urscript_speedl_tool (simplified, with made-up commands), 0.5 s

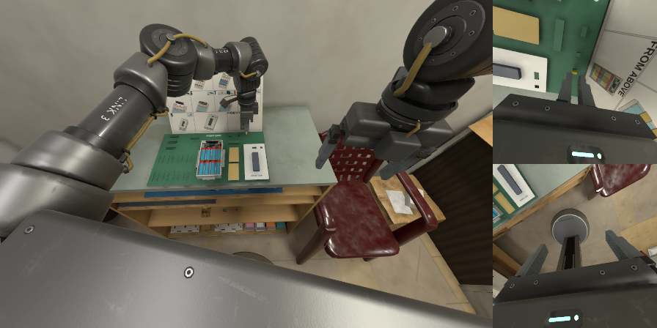R 203 259 177, 0 100 0, 98 0 -21, 110. L 1 488 544, 0 100 0, -3 0 100, 12. Base. Camera 1430, 0 81 58, 100 0 0

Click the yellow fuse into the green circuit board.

right: speedl(in_tool([0.000, 0.000, 0.000, 0.00, 0.00, 0.00]), a=5)
right: rq_move(0)
left: speedl(in_tool([0.000, -0.001, 0.022, 0.00, 0.00, 0.00]), a=5)
left: rq_move(211)
set_base([0.000, 0.000, 0.000])
